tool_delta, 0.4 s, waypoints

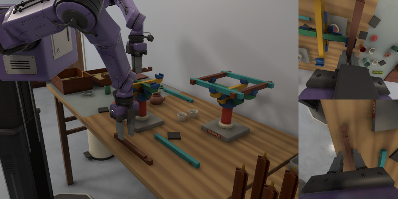R -87 457 821, 0 100 0, 80 0 60, 33. L -55 286 1105, 0 100 0, -58 0 82, 15. Base. Camera 1304, 0 36 93, 100 0 0

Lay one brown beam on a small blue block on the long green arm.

R500500516 L500500500500500499512 B500500500
